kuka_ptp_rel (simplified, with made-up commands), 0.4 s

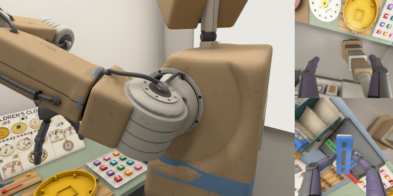R joints 110 72 -125 85 -73 3 -16, 344 -567 190, 4 -6 -100, -48 88 -8, 34, tips 0 -26 146, 0 24 146. L joints 118 23 -100 105 -84 25 -98, 367 179 339, 0 0 -100, 0 -100 0, 126, tips 0 75 146, 0 -74 147. Torso joints 666. Base. Camera -124 526 636, 49 -83 -29, -87 -50 -3

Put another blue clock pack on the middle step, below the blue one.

R: PTP_REL {A1 0.01, A2 -0.20, A3 0.05, A4 0.14, A5 -0.10, A6 -0.05, A7 0.31}
R: GRIP(18.8)
L: PTP_REL {A1 -0.06, A2 0.24, A3 -0.12, A4 -0.09, A5 0.03, A6 -0.05, A7 -0.33}
SET_base({forward -32.6, left -81.9, turn_left 0.02})
